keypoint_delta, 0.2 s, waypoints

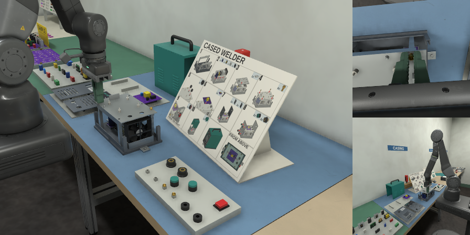R -245 422 1004, 0 100 0, -57 0 82, 8. Base. Camera 1339, 0 44 90, 100 0 0

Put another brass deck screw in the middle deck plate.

R500501501496500507505500494 B500500500
